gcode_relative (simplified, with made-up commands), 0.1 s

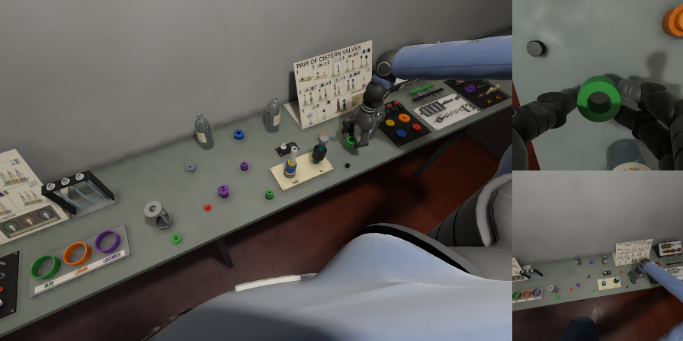R 618 -666 70, 0 0 -100, 100 -9 0, 37, tips 0 -31 177, 15 29 178, -15 28 178. Base. Head -21 57. Camera 121 -36 889, 51 -19 -84, -36 -93 0

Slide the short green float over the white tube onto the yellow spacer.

G91 G1 X0.1 Y1.8 Z2.3 A0.0 B0.1 C0.5 S22.3
